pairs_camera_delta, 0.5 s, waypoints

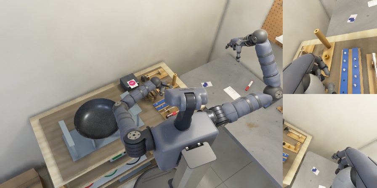R 533 -238 1372, -2 62 78, -35 -74 58, 72, tips 15 -12 123, 15 106 124, 6 44 74, -10 40 66, -21 39 59. L 162 -5 1739, 6 71 70, -42 65 -63, 9, tips 18 -30 106, 18 -64 108, 7 -44 74, -10 -40 66, -21 -39 59. Base. Camera 1478, 2 -62 -78

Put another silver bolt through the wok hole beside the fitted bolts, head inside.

R: position x=+0 y=+0 z=+0 rotation rx=+0.0 ry=-0.1 rz=+0.0 grip=-1 thumb thumb_x=+0 thumb_y=+0 thumb_z=+0 index index_x=+0 index_y=+0 index_z=+0 middle middle_x=+0 middle_y=+0 middle_z=+0 ring ring_x=+0 ring_y=+0 ring_z=+0 little little_x=+0 little_y=+0 little_z=+0 | L: position x=+46 y=+12 z=+63 rotation rx=+7.2 ry=+5.2 rz=+12.9 grip=+1 thumb thumb_x=+0 thumb_y=+0 thumb_z=+0 index index_x=+0 index_y=+0 index_z=+0 middle middle_x=+0 middle_y=+0 middle_z=-1 ring ring_x=+0 ring_y=+0 ring_z=+0 little little_x=+0 little_y=+0 little_z=+0 | base forward=+0 left=+0 turn_left=-0.1
